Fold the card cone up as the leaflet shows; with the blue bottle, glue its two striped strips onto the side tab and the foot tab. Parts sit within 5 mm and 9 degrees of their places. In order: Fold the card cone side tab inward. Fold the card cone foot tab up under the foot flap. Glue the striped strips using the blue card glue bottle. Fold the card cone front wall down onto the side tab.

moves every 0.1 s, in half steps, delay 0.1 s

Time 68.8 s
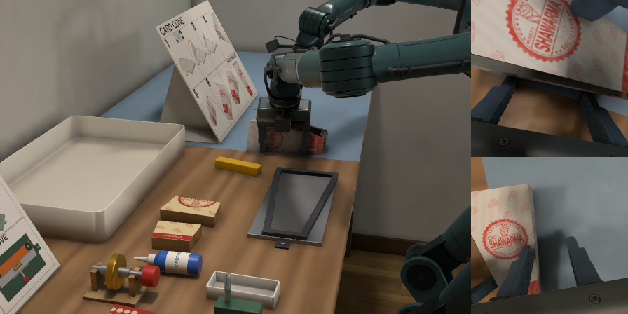C522 R533616610476597495515509599041e594550671 L529631587504594533599500486081e545560500

R496498493
hold
R500500500
hold
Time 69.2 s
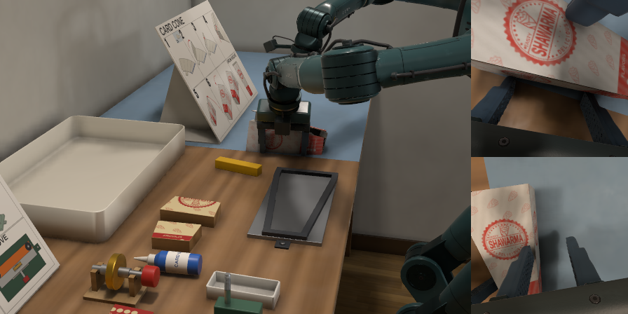C522 R532616609477597500514504599041e591549667 L529631587505593537599500486081e546562497

hold
hold
R497504497495496498500
R495506491490494497500
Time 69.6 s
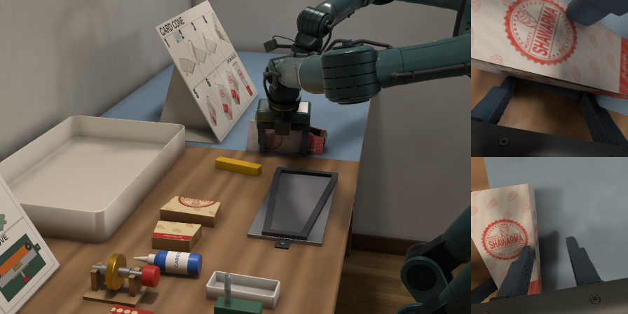C522 R532616609477597499514504599041e592549667 L529631587505593537599500486081e546562497

R496504493488494496500
R499502496490496497500
R500504500
R500506500
